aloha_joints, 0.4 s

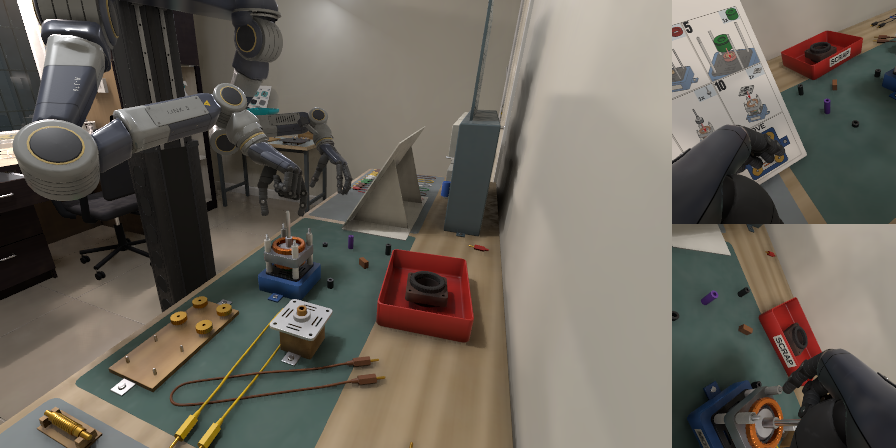R joints 33 43 -105 117 3 -87 41, 379 -27 955, 20 -28 -94, 81 58 0, 39, tips 15 10 125, 15 85 126, 7 44 69, -10 41 61, -22 40 55. L joints 10 -26 48 113 63 -87 -43, 242 306 903, 1 -42 -91, -100 -2 0, 95, tips 15 8 124, 21 -101 126, 4 -102 125, -13 -102 121, -28 -100 105. Torso joints 685. Base. Camera 855 -502 1202, -53 75 -39, 81 59 2
[0.169, -0.457, 0.837, 1.969, 1.092, -1.519, -0.748, 0.99, 0.015, 0.008, 0.124, 0.021, -0.101, 0.126, 0.004, -0.102, 0.125, -0.013, -0.102, 0.121, -0.028, -0.100, 0.105, 0.580, 0.756, -1.834, 2.036, 0.047, -1.522, 0.714, 0.41, 0.015, 0.010, 0.125, 0.015, 0.085, 0.126, 0.007, 0.044, 0.069, -0.010, 0.041, 0.061, -0.022, 0.040, 0.055, 0.685, 0.000, 0.000, 0.000]

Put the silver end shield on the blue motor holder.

[0.169, -0.457, 0.836, 1.970, 1.091, -1.518, -0.748, 0.99, 0.015, 0.008, 0.124, 0.021, -0.101, 0.126, 0.004, -0.102, 0.125, -0.013, -0.102, 0.121, -0.028, -0.101, 0.104, 0.572, 0.800, -1.714, 2.095, 0.145, -1.578, 0.670, 0.66, 0.014, -0.007, 0.125, 0.015, 0.100, 0.126, 0.006, 0.044, 0.074, -0.010, 0.040, 0.065, -0.021, 0.039, 0.059, 0.685, 0.000, 0.000, 0.000]
